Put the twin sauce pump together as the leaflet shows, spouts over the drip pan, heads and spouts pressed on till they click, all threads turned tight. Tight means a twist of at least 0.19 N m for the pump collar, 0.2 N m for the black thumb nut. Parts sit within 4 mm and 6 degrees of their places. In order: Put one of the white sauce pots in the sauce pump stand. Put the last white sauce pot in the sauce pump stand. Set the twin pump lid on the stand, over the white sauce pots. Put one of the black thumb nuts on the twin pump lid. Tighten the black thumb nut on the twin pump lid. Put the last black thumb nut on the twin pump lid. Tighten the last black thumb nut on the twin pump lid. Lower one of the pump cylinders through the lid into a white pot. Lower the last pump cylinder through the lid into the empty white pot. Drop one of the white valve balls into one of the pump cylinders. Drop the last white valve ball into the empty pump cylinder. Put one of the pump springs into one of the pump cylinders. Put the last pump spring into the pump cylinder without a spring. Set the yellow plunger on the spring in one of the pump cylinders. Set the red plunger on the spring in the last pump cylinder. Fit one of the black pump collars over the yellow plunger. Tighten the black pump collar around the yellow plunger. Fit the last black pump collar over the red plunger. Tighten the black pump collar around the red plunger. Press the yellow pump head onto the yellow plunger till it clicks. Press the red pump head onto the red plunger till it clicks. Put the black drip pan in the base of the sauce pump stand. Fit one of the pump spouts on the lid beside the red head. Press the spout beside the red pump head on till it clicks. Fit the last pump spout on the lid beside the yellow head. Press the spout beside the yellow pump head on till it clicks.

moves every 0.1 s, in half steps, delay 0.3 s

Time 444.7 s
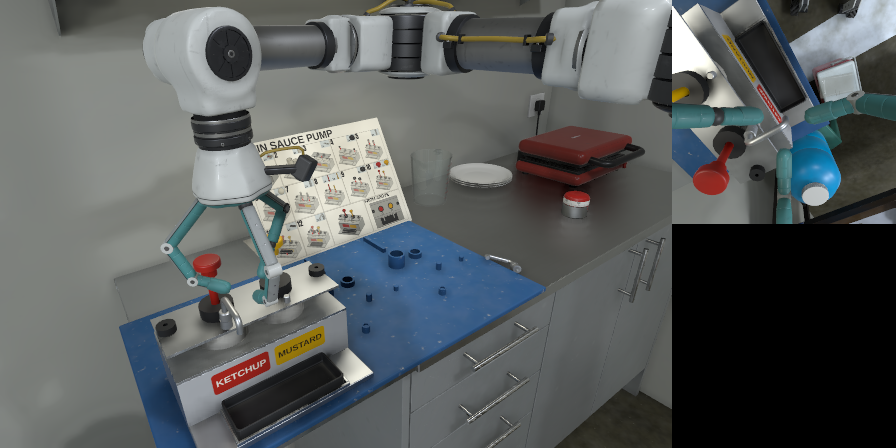C526 R468579359500600500455500411041t500473668i523513667m477514668e527510426

Rt500505500i496497500m505498500
Rt500505500i496497500m505498500
Rt500505500i496498500m504497500
R502496499500490500500t500505500i496498500m504497500
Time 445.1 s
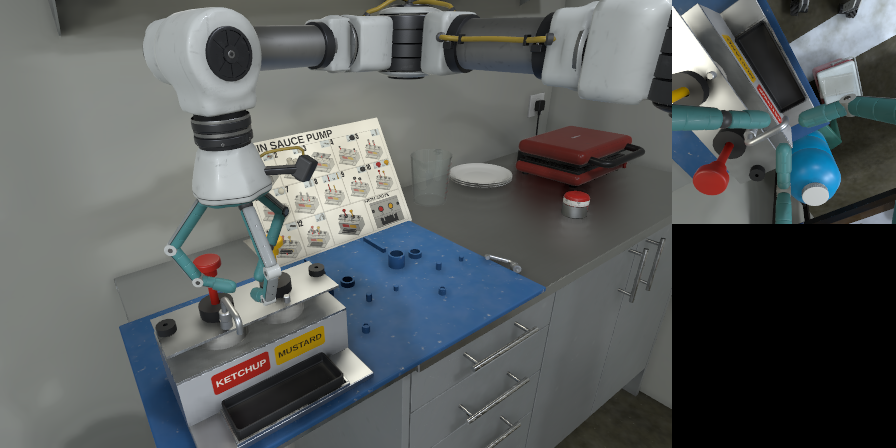C526 R468579359500600500455500411027t500480668i518510667m482510668e527510426

R502496499500476500500t500505500i496498500m504497500
R500496500500456500500t500505500i496498500m505498500
R498498501500438500500t500505500i496498500m505498500
R495498503500422500500t500505500i496498500m504498500
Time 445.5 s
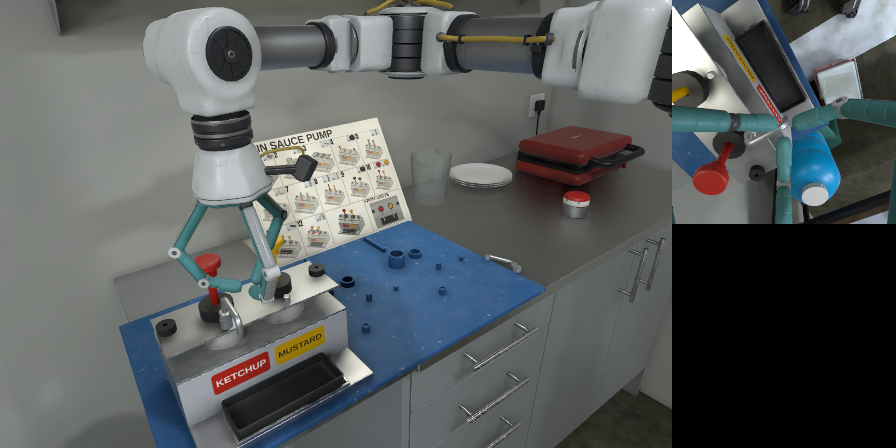C526 R468579359500600500456500410014t500487668i513507667m488507668e527510426

R495496503500414500500t500505500i496497500m504497500e503496501
R495496503501410502500i496497500m504497500
R495496503501408502500i496497500
R495496503501408502500t500504498i497498498m503498498
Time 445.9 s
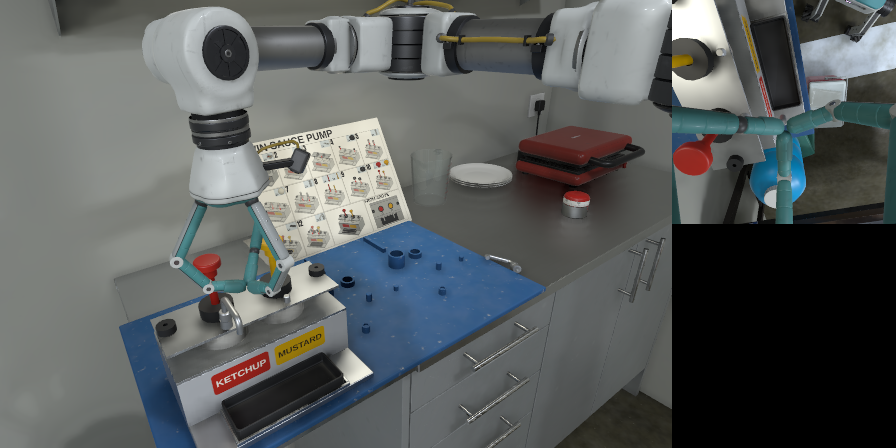C526 R467579360500600499491500400002t500494668i508505667m494504668e527510426

R495496503500408500500t500505497i496498497m504497497
R495496503500408500500
R495496503500406500500
R495496503501406502500i497498498
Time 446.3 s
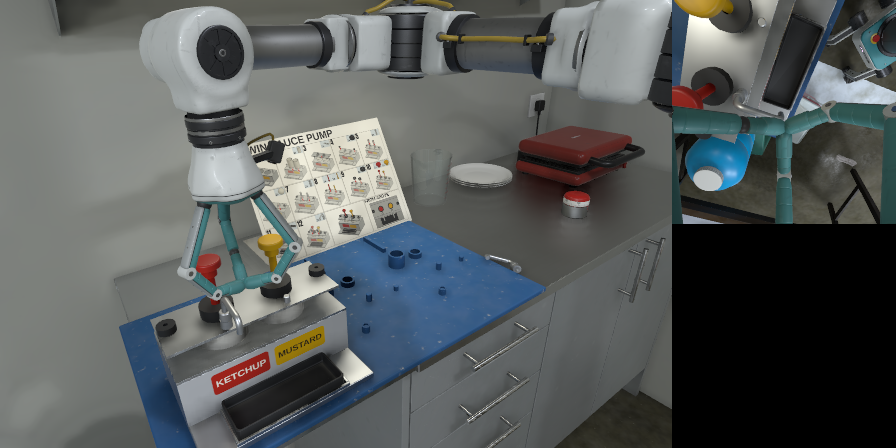C526 R466579361500600500547500412000t500495669i506503669m495503669e527510426

R495496503501408502500e503496501
R494496505501408502500m504498497
R494496505500408500500t500504498
R494498505500408500500
